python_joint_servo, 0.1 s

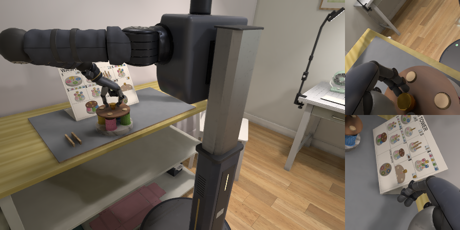R joints 63 60 -57 112 89 -67 -12, 495 -197 248, 0 0 -100, 52 86 0, 54, tips 15 12 125, 24 81 125, 7 82 126, -10 40 66, -22 40 59. L joints 90 61 -112 114 118 -53 -73, 383 189 133, 0 1 -100, 32 95 1, 33, tips 15 -22 125, 24 -70 125, 7 -71 125, -10 -40 66, -22 -39 59. Torso joints 764. Base. Camera -491 569 550, 67 -59 -45, -64 -77 4
right.servo_j([1.106, 1.054, -0.998, 1.963, 1.551, -1.169, -0.213])
right.gripper.move(0.054)
right.move_thumb(0.015, 0.012, 0.125)
right.move_index(0.024, 0.081, 0.125)
right.move_middle(0.007, 0.082, 0.126)
right.move_ring(-0.010, 0.040, 0.066)
right.move_little(-0.022, 0.040, 0.059)
left.servo_j([1.572, 1.072, -1.954, 1.990, 2.061, -0.926, -1.271])
left.gripper.move(0.033)
left.move_thumb(0.015, -0.022, 0.125)
left.move_index(0.024, -0.070, 0.125)
left.move_middle(0.007, -0.071, 0.125)
left.move_ring(-0.010, -0.040, 0.066)
left.move_little(-0.022, -0.039, 0.059)
torso.move(0.764)
base.move(0.000, 0.000, 0.000)

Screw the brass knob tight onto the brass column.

right.servo_j([1.106, 1.054, -0.999, 1.963, 1.550, -1.169, -0.213])
right.move_index(0.024, 0.080, 0.125)
right.move_middle(0.007, 0.081, 0.126)
right.move_little(-0.021, 0.040, 0.059)
left.servo_j([1.621, 1.176, -2.039, 2.120, 1.850, -0.682, -0.818])
left.move_little(-0.021, -0.039, 0.059)
